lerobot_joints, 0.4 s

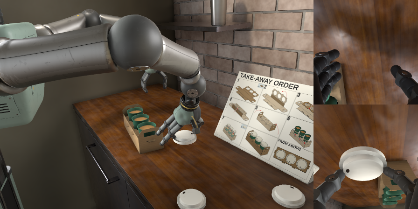R joints 100 28 -116 88 -45 22 -27, 589 -48 1016, -1 43 -90, -100 -5 -1, 67, tips 0 -46 145, 23 91 138, 0 38 146, -23 91 138. L joints 110 46 -126 70 -73 20 -67, 606 442 1052, 0 0 -100, 100 0 0, 89, tips 0 54 145, 23 -54 147, 0 -53 147, -23 -52 147. Torso joints 841. Base. Camera 321 -831 1452, 21 91 -36, 96 -25 -8
{"right_j1.pos": 99.6, "right_j2.pos": 27.7, "right_j3.pos": -116.5, "right_j4.pos": 87.6, "right_j5.pos": -44.8, "right_j6.pos": 21.8, "right_j7.pos": -26.7, "right_grip.pos": 53, "right_thumb_x.pos": 0.0, "right_thumb_y.pos": -46.1, "right_thumb_z.pos": 145.0, "right_index_x.pos": 23.0, "right_index_y.pos": 90.9, "right_index_z.pos": 138.3, "right_middle_x.pos": 0.0, "right_middle_y.pos": 38.4, "right_middle_z.pos": 146.5, "right_ring_x.pos": -23.0, "right_ring_y.pos": 91.4, "right_ring_z.pos": 138.1, "left_j1.pos": 109.6, "left_j2.pos": 46.2, "left_j3.pos": -126.4, "left_j4.pos": 70.4, "left_j5.pos": -73.4, "left_j6.pos": 19.7, "left_j7.pos": -67.0, "left_grip.pos": 71, "left_thumb_x.pos": 0.0, "left_thumb_y.pos": 54.3, "left_thumb_z.pos": 144.8, "left_index_x.pos": 23.0, "left_index_y.pos": -53.5, "left_index_z.pos": 146.6, "left_middle_x.pos": 0.0, "left_middle_y.pos": -52.7, "left_middle_z.pos": 146.8, "left_ring_x.pos": -23.0, "left_ring_y.pos": -52.2, "left_ring_z.pos": 147.0, "t1.pos": 841.0, "forward.pos": 0.0, "left.pos": 0.0, "turn_left.pos": 0.0}

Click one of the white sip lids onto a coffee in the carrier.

{"right_j1.pos": 102.5, "right_j2.pos": 23.3, "right_j3.pos": -111.8, "right_j4.pos": 96.4, "right_j5.pos": -47.0, "right_j6.pos": 17.5, "right_j7.pos": -15.2, "right_grip.pos": 41, "right_thumb_x.pos": 0.0, "right_thumb_y.pos": -43.2, "right_thumb_z.pos": 144.9, "right_index_x.pos": 23.0, "right_index_y.pos": 90.8, "right_index_z.pos": 138.4, "right_middle_x.pos": 0.0, "right_middle_y.pos": 33.3, "right_middle_z.pos": 145.9, "right_ring_x.pos": -23.0, "right_ring_y.pos": 91.6, "right_ring_z.pos": 137.6, "left_j1.pos": 109.4, "left_j2.pos": 46.1, "left_j3.pos": -126.4, "left_j4.pos": 70.4, "left_j5.pos": -73.2, "left_j6.pos": 19.7, "left_j7.pos": -67.0, "left_grip.pos": 71, "left_thumb_x.pos": 0.0, "left_thumb_y.pos": 53.8, "left_thumb_z.pos": 144.7, "left_index_x.pos": 23.0, "left_index_y.pos": -53.9, "left_index_z.pos": 146.7, "left_middle_x.pos": 0.0, "left_middle_y.pos": -52.5, "left_middle_z.pos": 146.8, "left_ring_x.pos": -23.0, "left_ring_y.pos": -52.4, "left_ring_z.pos": 146.9, "t1.pos": 842.5, "forward.pos": -0.2, "left.pos": 0.1, "turn_left.pos": 0.0}
